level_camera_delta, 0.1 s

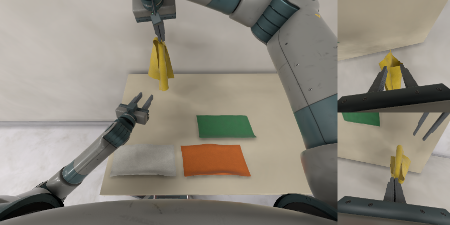R -30 295 582, 10 87 48, -99 10 1, 2. L -112 521 457, 26 28 92, -96 0 27, 46. Base. Head 0 55. Camera 1490, 0 82 57, 100 0 0

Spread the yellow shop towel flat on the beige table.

R501499503502508502498 L511500503503493499500 B500500500
